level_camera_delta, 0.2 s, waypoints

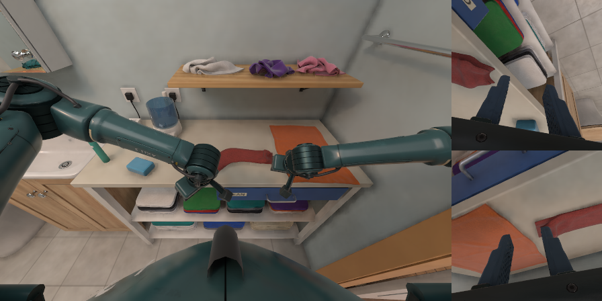R 208 425 358, 10 83 55, -98 -2 20, 35. L -102 424 270, -27 92 26, -70 0 -72, 42. Base. Head 0 43. Camera 1404, 0 68 73, 100 0 0

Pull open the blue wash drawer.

R503506486499512509494 L500500500
